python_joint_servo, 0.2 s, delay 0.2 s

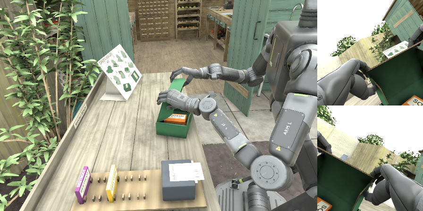R joints 12 29 -31 120 -12 -34 51, 499 -94 1043, 68 35 -64, 66 10 75, 34, tips 13 23 124, 21 73 125, 4 72 125, -13 72 122, -27 75 109. L joints 17 40 -39 121 -21 -36 70, 497 114 1041, 69 -33 -65, -66 9 -75, 33, tips 13 -24 124, 21 -72 125, 4 -70 125, -13 -68 122, -27 -71 110. Torso joints 394. Base. Camera 264 904 1519, 28 -81 -51, -96 -29 -5
right.servo_j([0.202, 0.513, -0.544, 2.100, -0.204, -0.591, 0.889])
right.gripper.move(0.034)
right.move_thumb(0.013, 0.023, 0.124)
right.move_index(0.021, 0.073, 0.125)
right.move_middle(0.004, 0.072, 0.125)
right.move_ring(-0.013, 0.072, 0.122)
right.move_little(-0.027, 0.075, 0.109)
left.servo_j([0.289, 0.693, -0.688, 2.115, -0.364, -0.628, 1.214])
left.gripper.move(0.033)
left.move_thumb(0.013, -0.024, 0.124)
left.move_index(0.021, -0.072, 0.125)
left.move_middle(0.004, -0.070, 0.125)
left.move_ring(-0.013, -0.068, 0.122)
left.move_little(-0.027, -0.071, 0.110)
torso.move(0.394)
base.move(0.000, 0.000, 0.000)

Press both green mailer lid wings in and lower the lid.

right.servo_j([-0.077, 0.400, -0.424, 2.090, -0.505, -0.304, 0.953])
right.gripper.move(0.025)
right.move_thumb(0.015, 0.027, 0.124)
right.move_index(0.021, 0.067, 0.124)
right.move_middle(0.004, 0.069, 0.125)
right.move_ring(-0.013, 0.066, 0.121)
right.move_little(-0.027, 0.068, 0.109)
left.servo_j([-0.025, 0.571, -0.530, 2.104, -0.788, -0.402, 1.361])
left.gripper.move(0.027)
left.move_thumb(0.015, -0.027, 0.123)
left.move_index(0.021, -0.068, 0.125)
left.move_middle(0.004, -0.069, 0.124)
left.move_ring(-0.013, -0.065, 0.122)
left.move_little(-0.027, -0.067, 0.109)
